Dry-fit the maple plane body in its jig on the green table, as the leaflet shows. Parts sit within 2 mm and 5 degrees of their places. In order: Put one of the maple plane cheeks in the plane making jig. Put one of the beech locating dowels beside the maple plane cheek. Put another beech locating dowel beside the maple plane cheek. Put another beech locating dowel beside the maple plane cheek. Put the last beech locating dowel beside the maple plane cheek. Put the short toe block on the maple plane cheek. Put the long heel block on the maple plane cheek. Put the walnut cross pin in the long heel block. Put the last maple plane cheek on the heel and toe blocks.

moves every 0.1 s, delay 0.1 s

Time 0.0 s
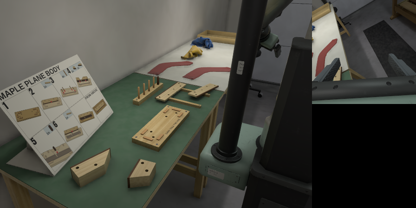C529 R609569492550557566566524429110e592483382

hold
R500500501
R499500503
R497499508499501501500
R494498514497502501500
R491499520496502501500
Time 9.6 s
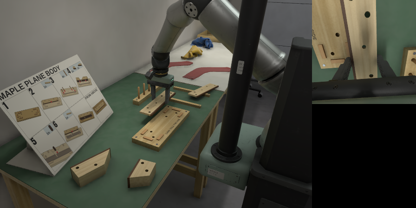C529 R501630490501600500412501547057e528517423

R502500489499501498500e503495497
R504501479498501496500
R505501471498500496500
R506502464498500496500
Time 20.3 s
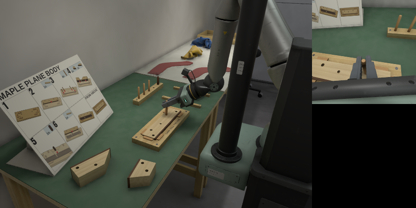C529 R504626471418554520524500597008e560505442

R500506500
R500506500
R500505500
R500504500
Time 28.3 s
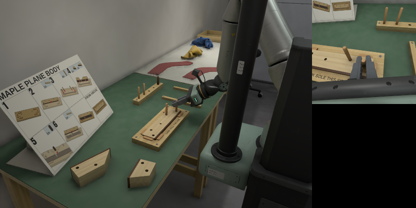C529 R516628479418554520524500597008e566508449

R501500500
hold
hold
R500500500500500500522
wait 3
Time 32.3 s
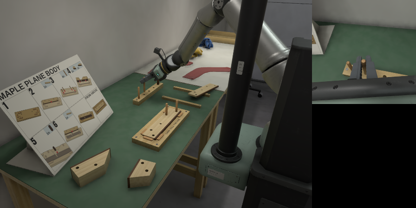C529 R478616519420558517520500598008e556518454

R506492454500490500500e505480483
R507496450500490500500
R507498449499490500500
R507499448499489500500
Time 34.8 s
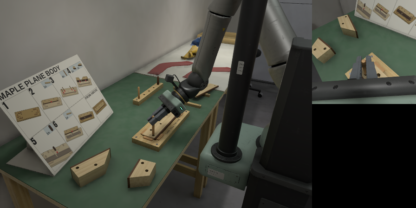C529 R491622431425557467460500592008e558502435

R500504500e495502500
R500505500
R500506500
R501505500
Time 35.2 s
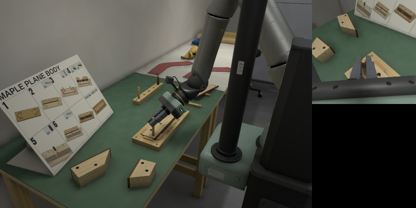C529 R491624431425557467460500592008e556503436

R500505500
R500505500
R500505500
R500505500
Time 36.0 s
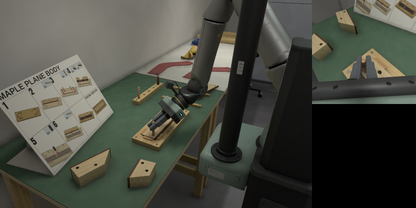C529 R491628431425557467460500592008e553507439

hold
hold
hold
R500500500500500499522
hold
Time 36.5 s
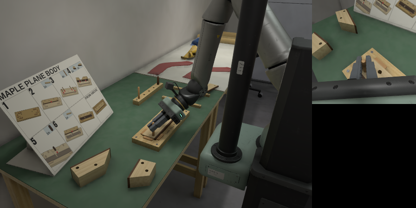C529 R491628431425557467460500592023e553507439

hold
hold
R500495500
R500485500
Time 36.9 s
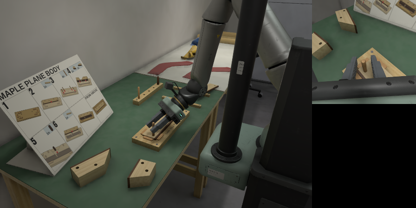C529 R491628431425558467460500592030e554506439

R498475505500501500500
R495468514500503500500
R491470526500506500500
R486479538500509500500
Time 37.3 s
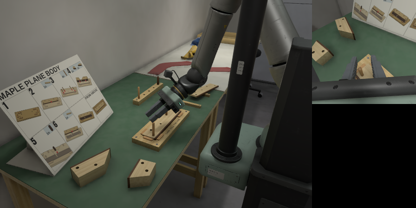C529 R489615437424558471464500593030e561498432

R483489546500511500500
R482496549500512500500
R484499551500513500500e493508510
R487500552501513501500e493509510
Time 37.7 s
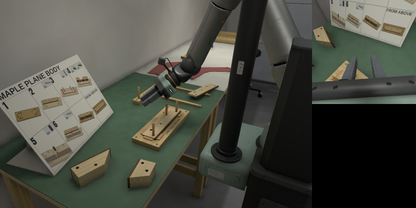C529 R481612459420558484482501598030e560500435

R491500553501513501500
R494500555500513500500
R497500554500513500500
R501500553501513500500
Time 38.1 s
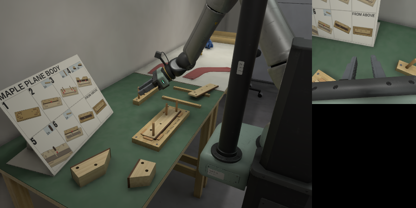C529 R478612482418558500501500600030e559505441

R502501552501512500500
R501505550500511500500e494513514
R498511545500510500500
R493517536500508500500
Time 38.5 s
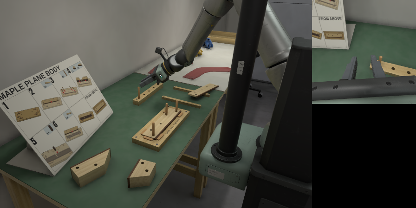C529 R479615504420558514517500598030e557511448

R490522527501506500500
R487525517501504500500
R486525508
R488521503
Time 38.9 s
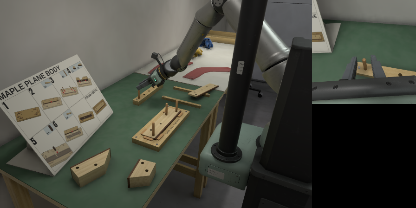C529 R474625513421558519523500597030e552521455

R492514501
hold
R499501500
hold
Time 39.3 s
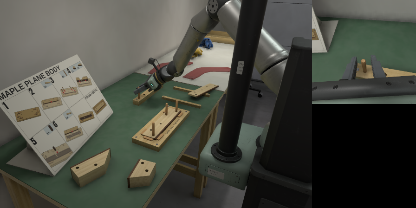C529 R471629514421558519524500597030e550524456

hold
R500500500500500500470
hold
hold
hold
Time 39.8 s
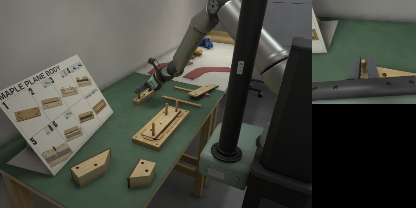C529 R471629514421558519523500597009e550524456

R500495500
R500486500
R501477496500499500500
R503470489500497500500
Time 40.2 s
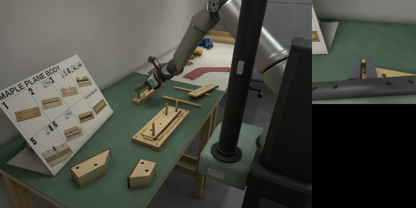C529 R471625513421558519523500597008e552520454

R505470478500493500500e509476483
R508479464500489500500e509478483
R509489454499486500500e509482486
R511496450499484500500e508486488
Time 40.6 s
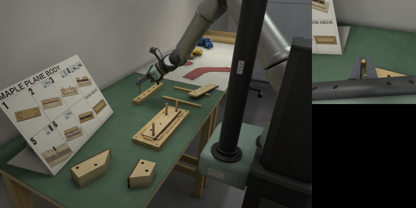C529 R474614501419558510511499599008e556510447

R512500449500484500500
R512501448500484500500
R512500448499484500500
R512500448499483500500
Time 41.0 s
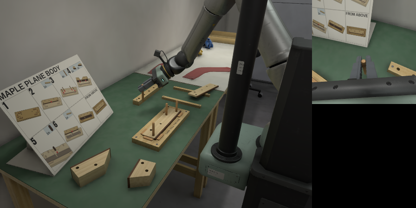C529 R479613478419558490488499599008e560505442

R513501448500483500500
R513501449500484499500
R512502451499485499500
R511504455499486500500e497496492
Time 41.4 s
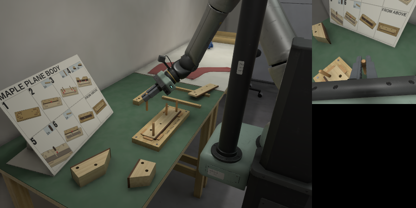C529 R485613456424558471464500593008e561501437

R510508463500488500500
R507512471500490500500
R505515481500493500500
R502517491
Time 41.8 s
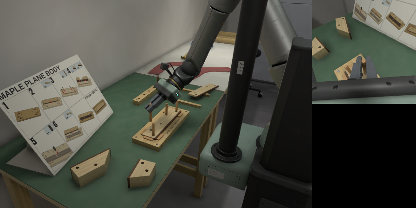C529 R488617441430558459449500586008e559503438

R501513497
hold
hold
hold
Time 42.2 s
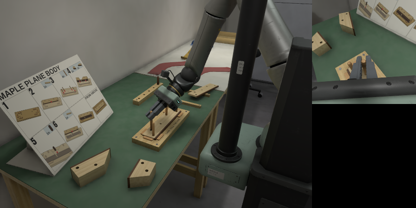C529 R489621439430558458448500585008e557505440

hold
R499501500
R499502500
R500504500
R500505500
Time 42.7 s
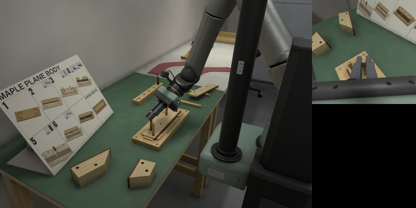C529 R489622439430558458448500585008e557505440

R500505500
R500505500
R500505500
R500505500
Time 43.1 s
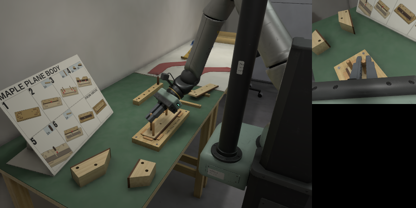C529 R489625439430558458448500585008e556507442

R500505500
R500505500
R500505500
R500505500
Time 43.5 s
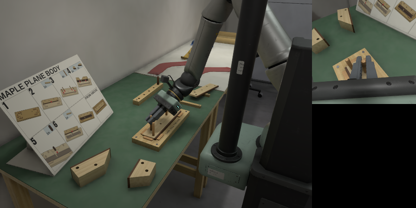C529 R489627439430558458448500585008e555509443

R500505500
R500505500
R500504500
R500501500
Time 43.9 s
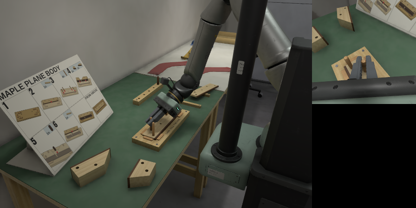C529 R489629439430558458448500585008e554510444

hold
hold
R500501500500500500522
hold
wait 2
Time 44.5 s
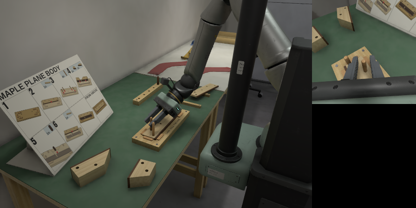C529 R489629439430558458448500585030e554510445

R500495500
R500488500
R500478500
R500468500
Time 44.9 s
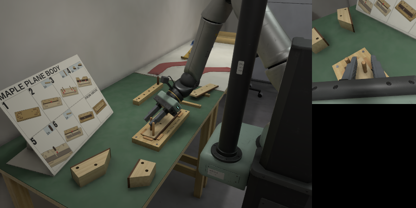C529 R489625439430558458448500585030e557506441

R500461500e515476473
R500457500
R500458499
R500460500
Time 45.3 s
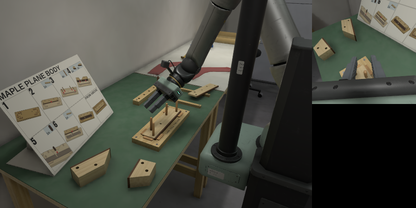C529 R489607439430558458448500585030e565495429

R499467500
R500476500
R500486500
hold
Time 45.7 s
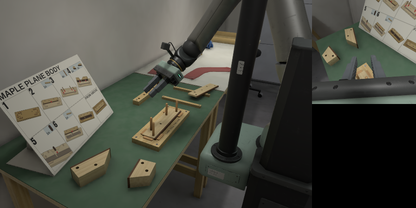C529 R489594439430558458448500585030e570491422

R499499500
hold
R500500500
R500501499500499500500
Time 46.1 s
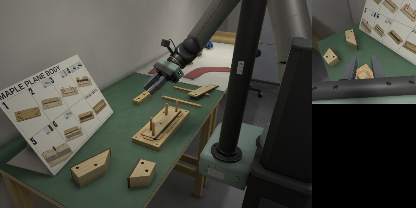C529 R488594439430558458448500585030e570491422

R500502493504493501500
R499503482511484502500
R498505470518473505500e492499489
R499507461523463508500e489499486
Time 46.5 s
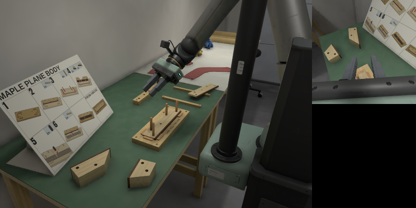C529 R488595433437561453434489574030e568491419

R501508458527455510500e490498485
R504508458528450512500e492498483
R505507460527448513500e492498483
R506506466524449513500e494498483
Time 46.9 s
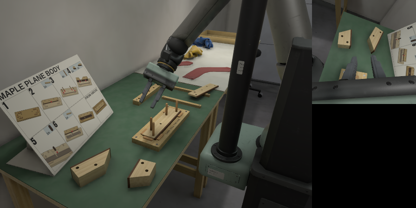C529 R489598415463575445409458503030e564490412

R505505473520454512500e495499485
R504504480516462510500e496499488
R503502486511472508500e497499491
R501501493505484504500
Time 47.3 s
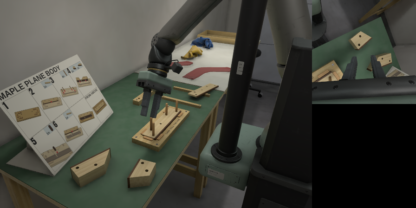C529 R491600404484586451438453437030e563489407

R500501498
hold
R501500499500500500500
hold
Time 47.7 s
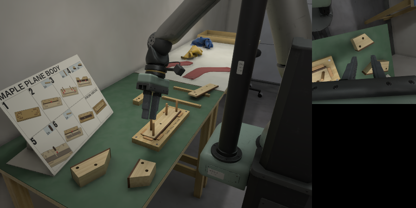C529 R491600403486587452445453431030e562489406

R500500500
R500500501
R500500502500501500500 B500500502
R500500502 B500500503
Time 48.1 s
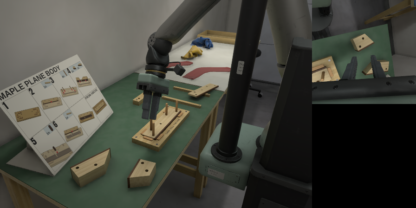C529 R491600403486587452445453431030e562489406

R501500503500501500500 B500500504
R501500504500501500500 B500500505
R501500504500501500500 B500500506
R501500505500502500500 B500500507
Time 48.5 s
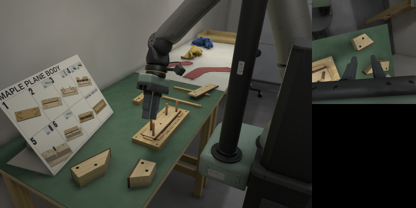C529 R491601403486587452445453431030e562489406

R501500506500502500500 B500500509
R501499507500502500500 B500500510
R501500507500502500500 B500500510
R502500508500502500500 B500500511
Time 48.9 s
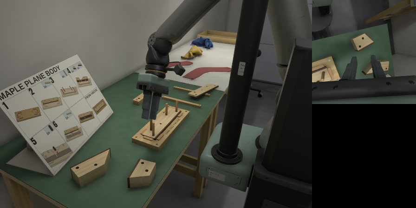C529 R491600403486587452445453431030e562489406

R502500509500503500500 B500500512
R502500510500503500500 B500500514
R502500510500503500500 B500500515
R502500510500503500500 B500500515
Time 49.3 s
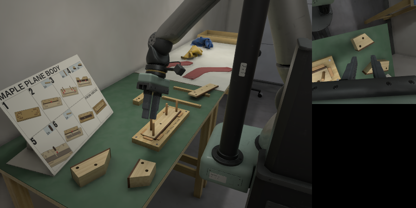C529 R491600403486587452445453431030e562489406

R503500511500503500500 B500500516
R503500512500503500500 B500500517
R503500512500504500500 B500500518
R503500513500504500500 B500500518
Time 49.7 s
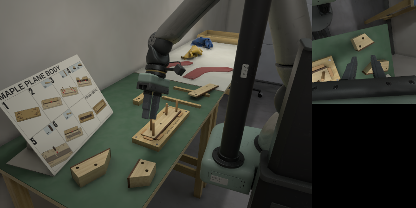C529 R491600403486587452445453431030e562489406

R503500514500504500500 B500500519
R503500514500504500500 B500500520
R503500514500504500500 B500500520
R503500514500504500500 B500500521
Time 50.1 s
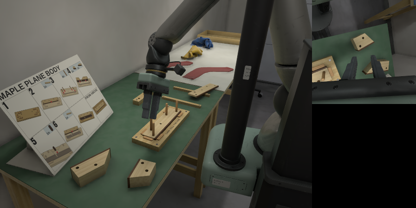C529 R491600403486587452445453431030e561488405

R504500515500504500500 B500500522
R504500516500505500500 B500500522
R504500516500505500500 B500500522
R503501516500504500500 B500500523
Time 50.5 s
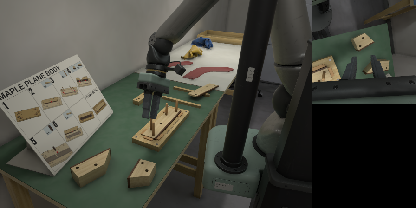C529 R491600403486587452445453431030e561488405

R503500516500504500500 B500500524
R504500516500505500500 B500500524
R504500517501505500500 B500500524
R504500517501505500500 B500500524
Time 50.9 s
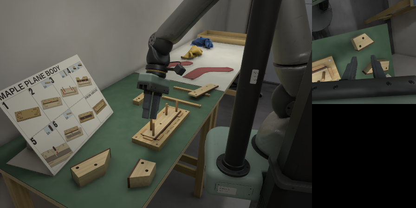C529 R491600403486587453445453431030e560488404

R504500516500505500500 B500500524
R504500517500505500500 B500500524
R504500517500505500500 B500500524
R504500517500505500500 B500500525
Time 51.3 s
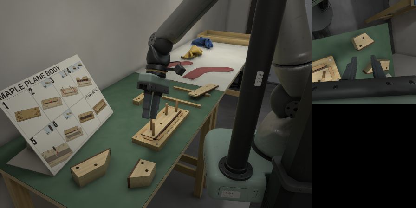C529 R491600404485587453445453431030e560488404

R504500517500505500500 B500500525
R504500517500505500500 B500500524
R504500517500505500500e500500500 B500500524
R504500516500505500500 B500500524
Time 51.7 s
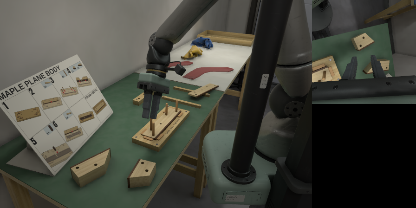C529 R491600404485587453445453431030e559488402

R503500515500505500500 B500500523
R504500517500505500500 B500500523
R504500516500504500500 B500500523
R503500515500504500500 B500500523
